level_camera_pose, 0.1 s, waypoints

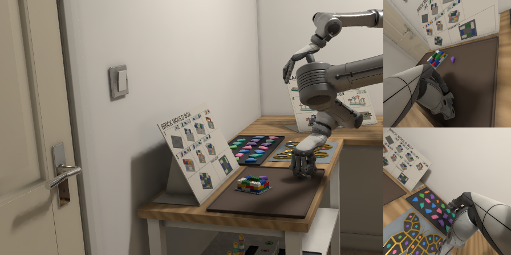R 427 231 2014, 0 100 0, -97 0 23, 104, tips 9 -10 133, 25 112 135, 7 113 135, -11 113 131. L 349 516 1648, 0 100 0, 89 0 46, 8, tips 17 -33 122, 18 -68 124, 7 -47 80, -11 -43 71. Camera 528, -1 19 98, 100 6 0
R607558754500600500403500523104t500500500i500500500m500500500r500500500 L587629662500600500589500546008t500500500i500500500m500500500r500500500

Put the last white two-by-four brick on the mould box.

L587629662500600500589500546002t500496499i501504499
